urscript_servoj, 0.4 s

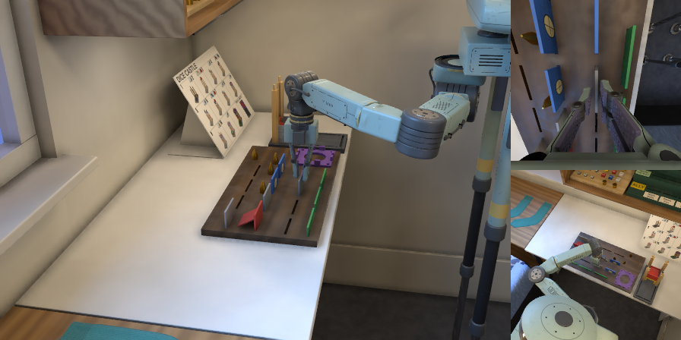R joints -79 95 83 120 82 94 49, 623 130 75, 0 0 -100, -100 2 0, 14. Torso joints 619. Base. Camera 410 1566 770, 21 -88 -43, -98 -22 -3
servoj([-1.3705, 1.6540, 1.4436, 2.0934, 1.4370, 1.6364, 0.8567])
rq_move(225)
set_torso([0.619])
set_base([0.000, 0.000, 0.0000])

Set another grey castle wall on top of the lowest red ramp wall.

servoj([-1.3717, 1.6498, 1.4508, 2.0986, 1.4446, 1.6310, 0.8536])
rq_move(255)
set_base([0.000, 0.000, -0.0001])
